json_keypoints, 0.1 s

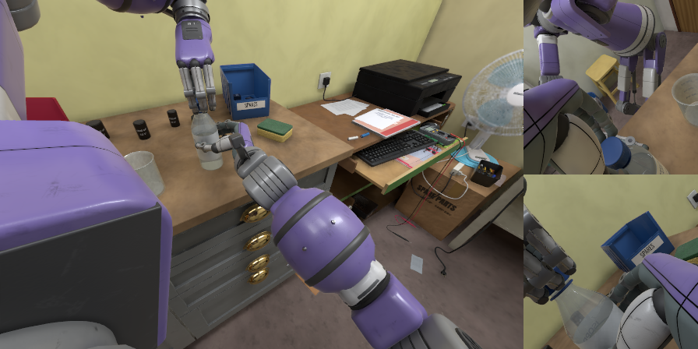R 384 446 84, -33 92 -21, 93 36 11, 47, tips 15 12 124, 21 74 125, 4 73 125, -13 71 121. L 376 453 165, 0 0 -100, 53 85 0, 39, tips 15 -20 124, 21 -74 125, 3 -74 125, -12 -74 122. Camera 170 60 330, 54 54 -65, 71 -71 0
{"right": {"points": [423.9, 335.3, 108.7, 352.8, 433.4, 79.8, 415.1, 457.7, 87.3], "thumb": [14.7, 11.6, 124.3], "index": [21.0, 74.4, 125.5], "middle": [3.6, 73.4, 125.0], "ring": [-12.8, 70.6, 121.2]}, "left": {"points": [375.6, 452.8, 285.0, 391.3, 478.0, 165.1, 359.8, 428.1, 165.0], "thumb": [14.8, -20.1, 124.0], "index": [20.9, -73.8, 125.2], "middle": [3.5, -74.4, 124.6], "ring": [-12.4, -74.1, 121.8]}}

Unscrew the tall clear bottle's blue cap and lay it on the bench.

{"right": {"points": [423.8, 335.6, 108.6, 359.6, 436.4, 80.5, 408.0, 455.3, 86.3], "thumb": [14.9, 37.4, 119.6], "index": [20.1, 59.8, 122.5], "middle": [4.1, 64.9, 122.5], "ring": [-12.5, 67.6, 120.7]}, "left": {"points": [375.6, 452.9, 285.0, 389.8, 476.1, 165.1, 361.1, 430.5, 164.9], "thumb": [14.8, -24.1, 124.0], "index": [21.0, -68.8, 125.2], "middle": [4.5, -70.4, 124.6], "ring": [-12.4, -69.1, 121.8]}}
